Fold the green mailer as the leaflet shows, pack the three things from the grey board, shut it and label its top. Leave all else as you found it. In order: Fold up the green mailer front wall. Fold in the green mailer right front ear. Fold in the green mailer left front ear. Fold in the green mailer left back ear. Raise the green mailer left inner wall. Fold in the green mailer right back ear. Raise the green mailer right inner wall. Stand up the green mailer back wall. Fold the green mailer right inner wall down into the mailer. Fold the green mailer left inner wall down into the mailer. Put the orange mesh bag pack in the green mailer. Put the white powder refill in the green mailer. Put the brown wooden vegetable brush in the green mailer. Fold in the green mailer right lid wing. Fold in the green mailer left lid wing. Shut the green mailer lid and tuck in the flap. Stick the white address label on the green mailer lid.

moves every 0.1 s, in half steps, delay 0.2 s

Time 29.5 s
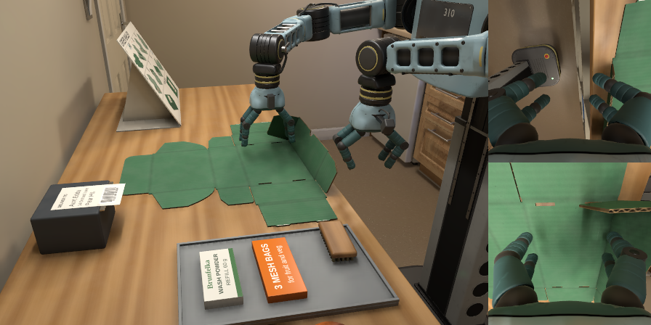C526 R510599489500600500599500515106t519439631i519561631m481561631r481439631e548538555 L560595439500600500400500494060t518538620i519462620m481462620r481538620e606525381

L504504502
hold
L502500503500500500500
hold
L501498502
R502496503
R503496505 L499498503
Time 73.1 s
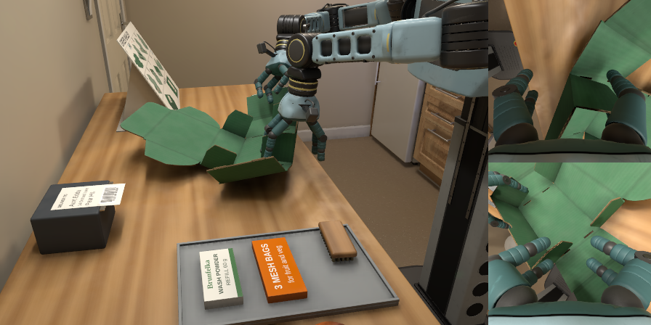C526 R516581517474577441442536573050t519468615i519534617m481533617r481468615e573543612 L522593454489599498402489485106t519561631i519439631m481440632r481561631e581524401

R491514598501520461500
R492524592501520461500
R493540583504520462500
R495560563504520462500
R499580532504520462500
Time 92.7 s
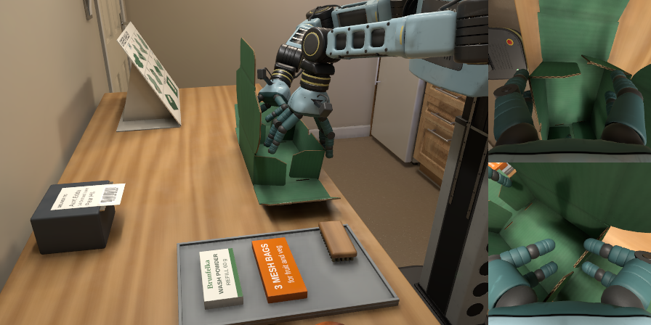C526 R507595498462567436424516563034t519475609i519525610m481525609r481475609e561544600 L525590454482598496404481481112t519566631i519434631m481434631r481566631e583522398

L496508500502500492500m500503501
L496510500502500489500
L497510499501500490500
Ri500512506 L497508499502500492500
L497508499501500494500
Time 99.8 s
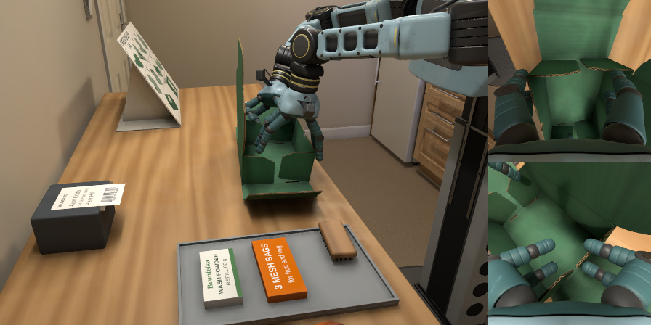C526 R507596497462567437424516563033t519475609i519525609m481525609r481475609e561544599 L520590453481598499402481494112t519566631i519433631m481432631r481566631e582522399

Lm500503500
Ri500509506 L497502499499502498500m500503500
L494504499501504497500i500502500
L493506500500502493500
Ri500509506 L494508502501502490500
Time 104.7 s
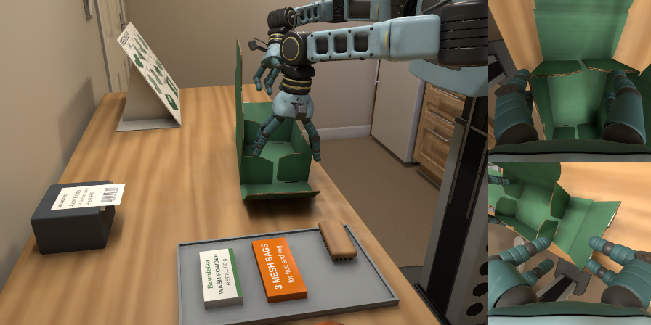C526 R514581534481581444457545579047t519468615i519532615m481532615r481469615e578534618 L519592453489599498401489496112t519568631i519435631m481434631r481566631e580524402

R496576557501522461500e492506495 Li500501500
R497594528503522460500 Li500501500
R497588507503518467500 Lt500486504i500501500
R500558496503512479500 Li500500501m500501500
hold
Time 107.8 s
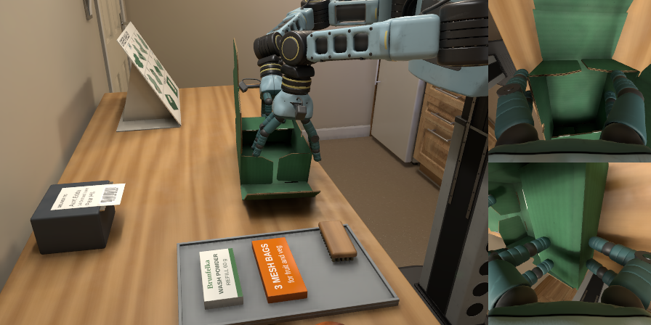C526 R516596499503586448496552585048t519468616i519532615m481532615r481468615e554534590 L518591453488599498401488496112t518567631i519433631m481434631r481566631e579524402

R500524496549500502500t500501500i500499500m500499500r500501500 Lt500483506
R500524496547502503500t500504499i500494498m500494498r500506498
R501524497544502503500
R499528503534500502500i500494498m500494498
R498538508523500502500t500502499i500494498m500494498r500503499 Lt499483505
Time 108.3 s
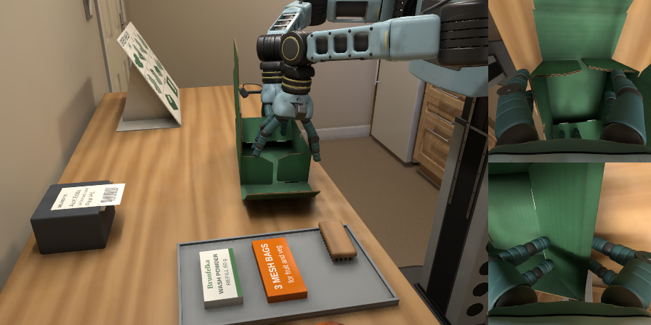C526 R515601499501598482495518598047t519468616i519531615m481531615r481469615e549529574 L518591453488599498401488496112t519567631i519434632m481434631r481566631e580524402

R499540513513500501500t500502499i500494499m500494499r500503500
R500534514t500503499i500494499m500494499r500504499
R499522513t500505497i500493497m500493497r500506497
R499512513i500494496m500494496r500507496
R498504515t500504497i500495496m500495496
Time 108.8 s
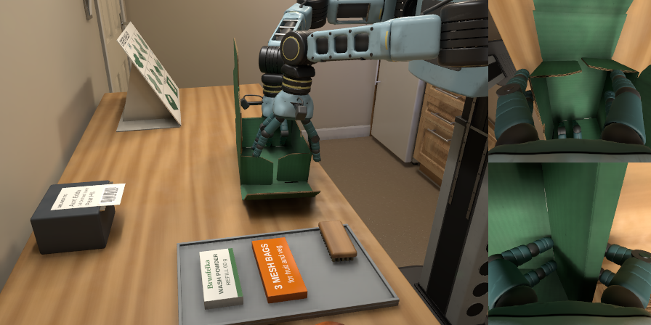C526 R515608501500600499495501600036t519473614i519525613m481525613r481475613e547530566 L518591453488599498401488495112t519566631i519434631m481434631r481566631e580524402

R498500515t500506494i500494493m500493493r500508493
R499498513t500506494i500494494r500509493 Lt499482504
Rt500510494i500491494m500491494r500513492
Rm500492496r500513493
Ri500493497 Lt500483504
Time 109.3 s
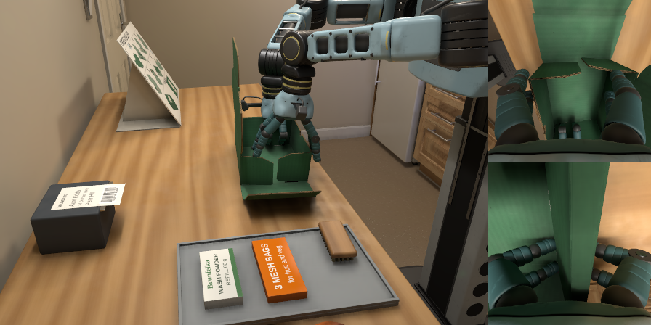C526 R515609503500600499495501600023t519478609i519517607m481517607r481479609e547530568 L518591452488599498401488495112t518566631i519434631m481434631r481566631e580523402

Ri500494497m500493497r500511494
Ri500494497m500493496 Li500501500
Rt500505497i500493496m500493496r500510494
Rt500505497m500492495r500510493 Lt500484505
Rt500506497i500493495r500511493 Li500501500
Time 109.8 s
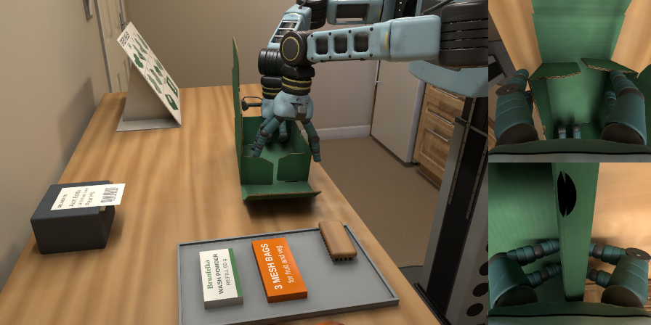C526 R515609503500600500495500600015t519483608i519514606m481514606r481484608e548530568 L518591452488599498401488496112t518566631i519433631m481434631r481566631e580523402

R502502503i500492494m500492494r500511492
R501506502m500492494r500511492
R501514502t500505497i500492494m500491494r500511492
R500522500i500491493m500491493
R500522500t500505497m500490493r500511492
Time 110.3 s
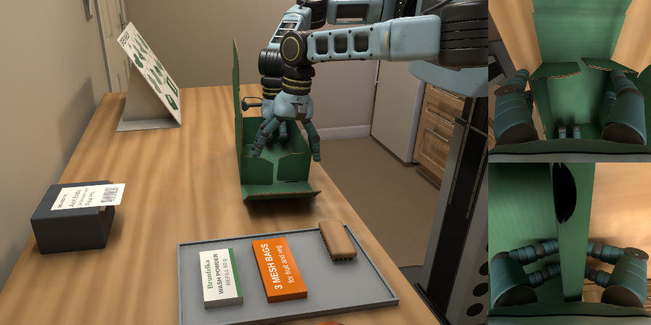C526 R515610504500600500495500600012t519485607i519512606m481513606r481485607e548530568 L518591453488599498401488496112t519566631i519434631m481434631r481566631e580523402

R500522500t500506494m500490492r500511490 Lt499483506
Ri500490492r500512490
Rt500506494m500489491
Rr500512490
Rt500505495i500491493m500491492r500511491
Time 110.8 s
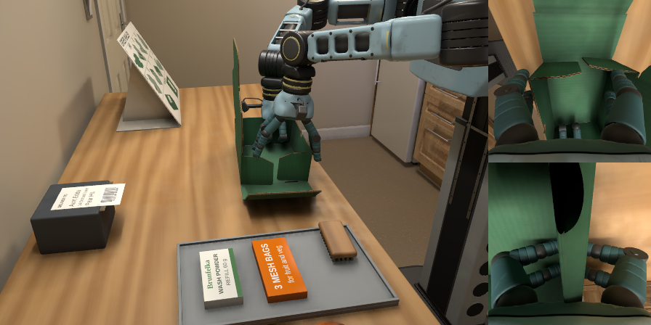C526 R515610504500600499495501600010t519486606i519512606m481512606r481487607e548531568 L519591453488599498401488496112t519567631i519434631m481434631r481566631e579524402

R500508500t500502498i500496497m500496497r500505496
R499494498500498500500t500498503i500502503m500502503r500499502 Lt500482505
R499490498t500503499i500495498m500495498r500506497
R499490498500498500500t500508495i500488492m500487492r500514491
Rt500511492i500484487m500483487r500517486 Lt499483504i500500501
Ri500485488m500485488
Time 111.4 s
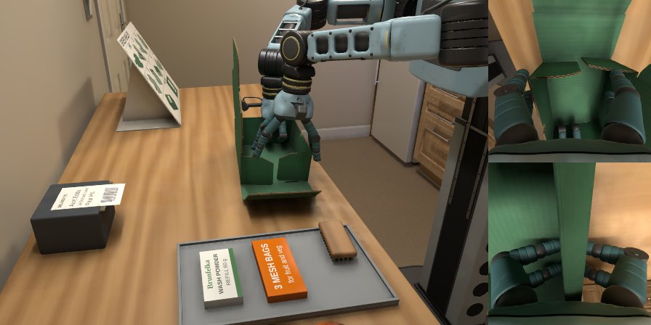C526 R515609504500600500495500600011t519485608i519513607m481513607r481486608e548530568 L518591453488599498401488495112t519565632i519434631m481434631r481566631e580524402

R500504496t500505496i500488490r500512490 L506520498504500488500
R500512493 Li500501500
R500520493 Lt499484504
R500526493 Lt499484504
R500524493 Li500501500
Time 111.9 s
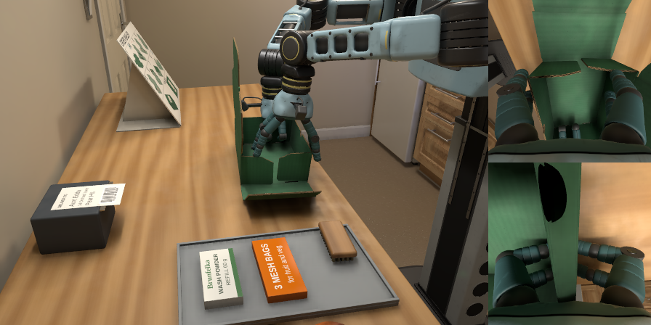C526 R515610504500600499495501600004t519490605i519509606m481510606r481490606e548530569 L518591453488599498401488495112t519566631i519433631m481434631r481566631e580524402

R500524493t500505496i500489491m500489491
hold
Lt499483505
hold
Ri500490492m500490492r500510492
Rt500502499i500496497m500496497r500504497
Rt500499500i500501500m500501500r500499500
Rt500497500i500503500m500503500r500497500
Rt500495500i500504500m500504500r500495500
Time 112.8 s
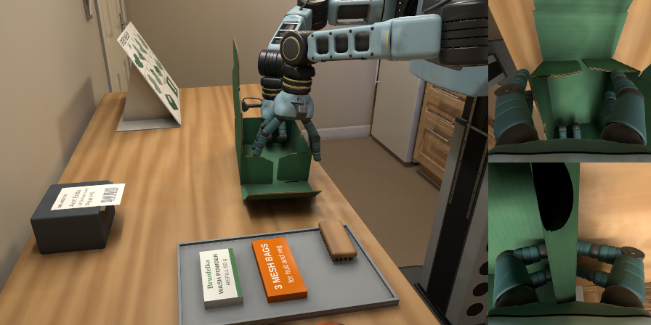C526 R515610504500600498495502600004t519490605i519510606m481510606r481490606e548531569 L519591453488599498401488495112t518567631i519434631m481434631r481566631e579524402

Rt500492502i500507502m500507502r500492502 Lt499482506
Ri500508503m500508503r500491503
Rt500496502m500506503r500494503
Ri500503502m500503502 Lt500482505
R500530496i500501501
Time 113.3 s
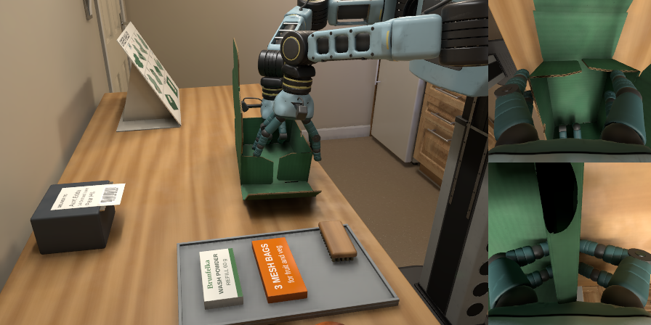C526 R515610504500600497494503600020t519481607i519518607m481518608r481482608e548531569 L519591453488599498401488495112t518566631i519434631m481434631r481566631e580524402

R499538498
R499542498e499512484
Re499512484
hold
hold
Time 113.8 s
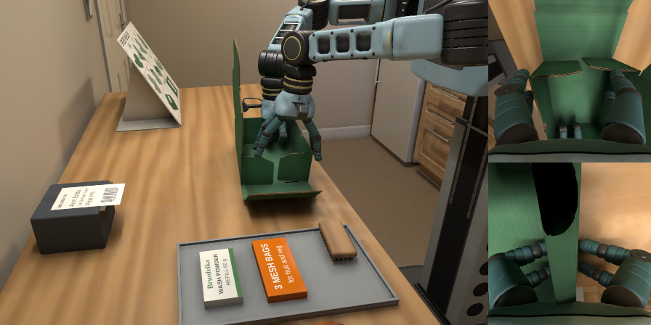C526 R515610504499600497494503600023t519480609i519520609m481520609r481480609e548531569 L519591453488599498401488495112t519565632i519434631m481434631r481566631e579524402

R499534498 Lt499484504
R499524498 L498520497t499485504
R497520499
hold
Lt499487504
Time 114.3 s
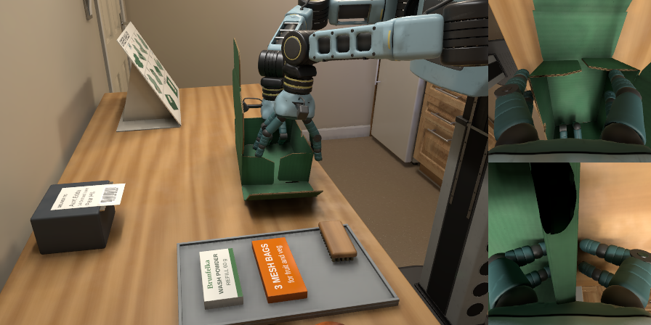C526 R515610503500600498494502600023t519480609i519520609m481520609r481480609e548531568 L519591453488599498401488495112t519564632i519434631m481434631r481566631e580524402

hold
Lt500488504
R499522498
R499528498 Lt500489503
R500536496503498498500 Lt499489503
R500542496
R501546497 Lt499489503
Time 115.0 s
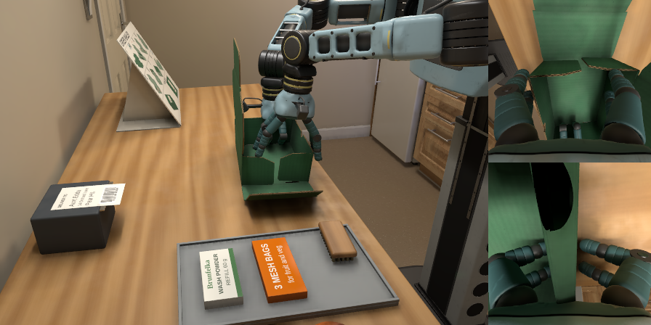C526 R515610504499600498494502600023t519480609i519520609m481520609r481480609e548531568 L519591453488599498401488495112t519564632i519434631m481434631r481566631e580524402

Lt499489503
R499546498 Lt499489503
R492506498500500500500 L491506496500500500500
Lt499490504
Lt499491503
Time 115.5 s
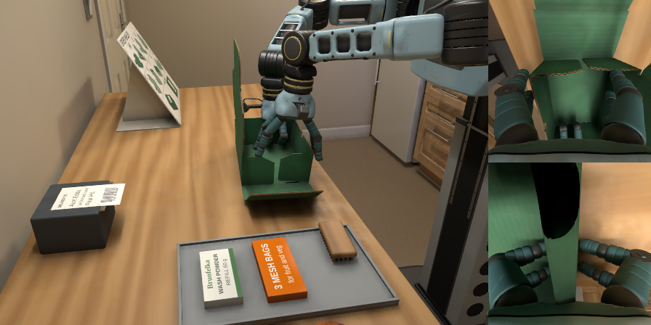C526 R515611503500600497493503600023t519480609i519520609m481520609r481480609e548531568 L519591453489599498401489495112t519565631i519434631m481434631r481566631e579524402

R497508499 L500506500t499494502
R500508500503500498500 Lt499496501
Rt500504500i500495500m500495500r500505500 Lt500497501
R501508502507500496500 L502502499t500498501
R499506503510498496500t500504500m500495500r500505500 L502498499501500494500t500499501
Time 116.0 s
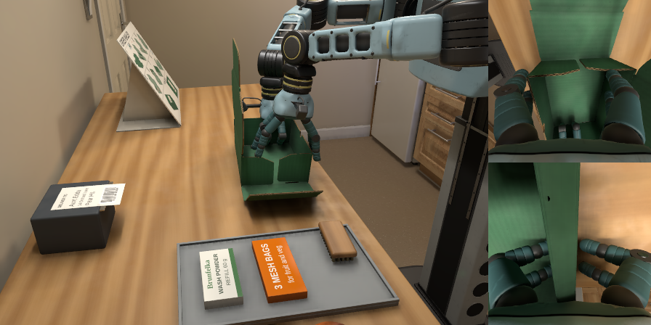C526 R514610503499600496493504600023t519480609i519520609m481520609r481480609e548531569 L518591453487599498401486495112t518561633i519433631m481434631r481566631e580523402

Rt500504500i500495500m500495500r500505500 L502492499t500499500
R501506502505500497500t500504500i500495500m500495500r500505500 L502488499t500502499
R503506501t500504500m500495500r500505500 Lt500505498
Rt500499500i500495500m500495500r500500499 Lt500505498
Ri500495500m500495500r500499499 L501500502
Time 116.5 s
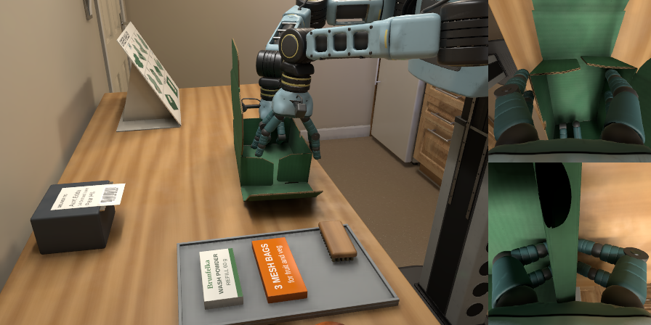C526 R514610503500600500492500600011t519486609i519513609m481513609r481486609e547530568 L518590452489599498401489495111t518560633i519434631m481434631r481566631e580523402

Rt500498500i500495500m500501500
Rt500503499i500499499m500498498r500504498
Rt500506498i500497497m500496496r500508496
Rt500507496i500494494m500492494r500511494 Lt500501500
Rt500505497r500509495
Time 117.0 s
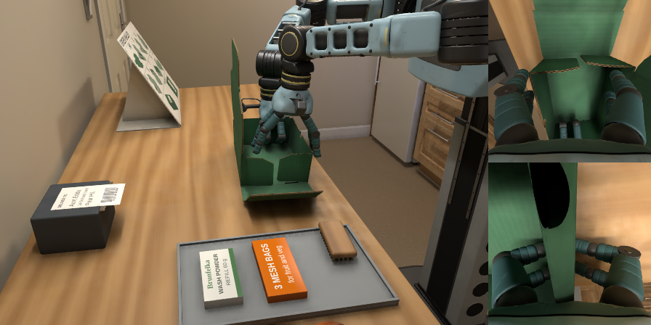C526 R514610503500600500493500600007t519486609i519509609m481510609r481486609e547530567 L518589453489599498401489495112t518565631i519434631m481434631r481566631e580523402

R500514500m500493495
R499524498
R499534498
R499542498503498498500
R499546498
R500546500
